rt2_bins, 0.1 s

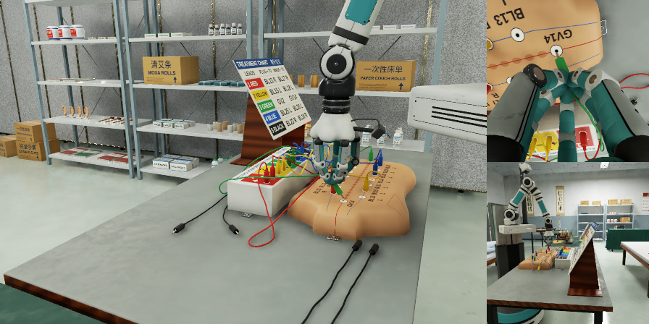R 284 298 117, 0 0 -100, 39 92 0, 4, tips 0 -12 146, 7 -2 146, 6 7 147, -7 7 147, -8 -3 146. Base. Camera -458 756 395, 91 -30 -27, -32 -95 -1

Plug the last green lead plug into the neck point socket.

0 128 128 127 128 128 128 255 128 128 128 128 128 128 128 128 128 128 128 128 128 128 128 128 128 128
